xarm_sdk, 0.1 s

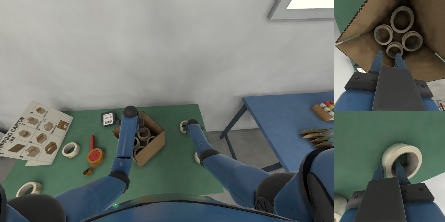R 601 -214 35, 31 1 -95, 95 0 31, 36. L 531 154 245, 14 1 -99, -99 9 -14, 37. Base. Camera 105 -6 978, 60 -5 -80, -7 -100 0
right.set_servo_cartesian([601.1, -214.2, 34.9, 162.2, -0.3, 90.2])
right.set_gripper_position(323)
left.set_servo_cartesian([530.5, 154.3, 244.8, -172.0, 1.2, -94.9])
left.set_gripper_position(330)
base.move(0.0, 0.0, 0.0)

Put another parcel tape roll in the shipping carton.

right.set_servo_cartesian([600.3, -214.2, 35.6, 162.2, -0.3, 90.2])
right.set_gripper_position(0)
left.set_servo_cartesian([530.1, 154.3, 245.0, -172.0, 1.2, -94.9])
base.move(0.0, 0.2, 0.0)
